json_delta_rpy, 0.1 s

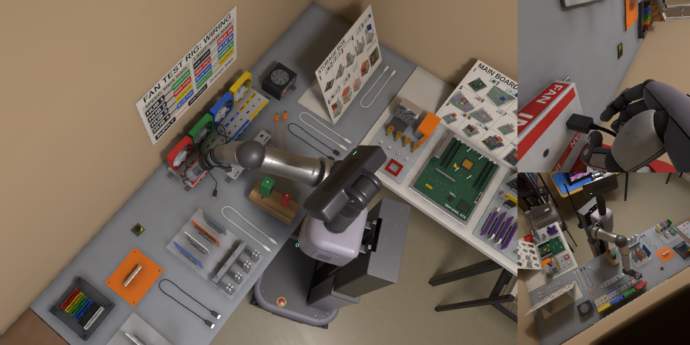R 594 -143 861, 54 -20 -82, 34 94 0, 8, tips 15 25 91, 15 54 92, 5 37 64, -8 34 56. Base. Camera 221 376 2443, 7 -36 -93, -95 -30 5

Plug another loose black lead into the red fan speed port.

{"arm": {"position": {"x": -6.3, "y": 1.3, "z": 12.0}, "rotation": {"roll": 1.1, "pitch": 2.8, "yaw": -2.7}, "grip": 0.13, "thumb": {"thumb_x": 0.0, "thumb_y": -1.1, "thumb_z": 0.0}, "index": {"index_x": 0.0, "index_y": 1.6, "index_z": -0.9}}}
